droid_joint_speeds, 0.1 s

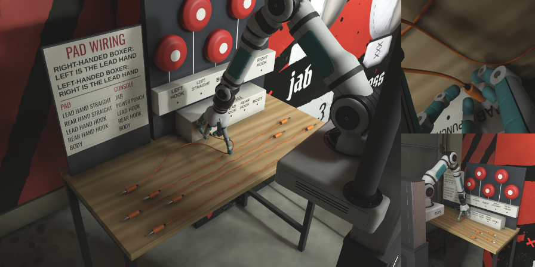R joints 3 43 113 -15 5 19, 618 -34 52, 33 -4 -94, 93 -12 34, 104, tips 0 -119 127, 19 -6 147, 18 24 147, -18 25 147, -20 -6 146. Torso joints 761. Base. Camera -245 955 942, 56 -61 -56, -73 -68 1

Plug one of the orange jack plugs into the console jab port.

[0.00, 0.00, 0.00, 0.00, 0.00, 0.00, 0.34, 0.000, 0.000, 0.000, 0.000, 0.000, 0.000, 0.000, 0.000, 0.000, 0.000, 0.000, 0.000, 0.000, 0.000, 0.000, 0.000, 0.000, 0.000, 0.00]
